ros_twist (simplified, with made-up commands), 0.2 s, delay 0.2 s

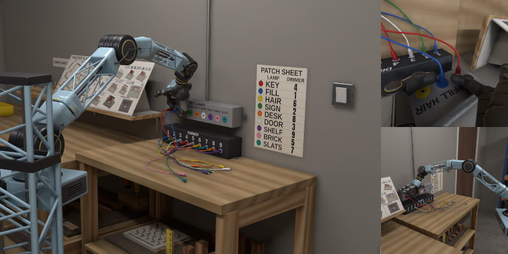R 1005 -76 172, 38 37 -85, 41 75 51, 28, tips 0 -28 158, 30 123 158, 0 23 160, -30 125 156. Base. Camera -1297 -1089 573, 91 37 -19, 38 -93 1

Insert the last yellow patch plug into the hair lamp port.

twist: {linear: {x: -0.096, y: -0.022, z: 0.058}, angular: {x: -0.02, y: 0.02, z: -0.11}}
gripper: {position: 0.023}
thumb: {thumb_x: 0.000, thumb_y: 0.000, thumb_z: 0.000}
index: {index_x: 0.000, index_y: 0.000, index_z: 0.000}
middle: {middle_x: 0.000, middle_y: 0.000, middle_z: 0.000}
ring: {ring_x: 0.000, ring_y: 0.000, ring_z: 0.000}
cmd_vel: {linear: {x: 0.000, y: 0.000}, angular: {z: 0.00}}
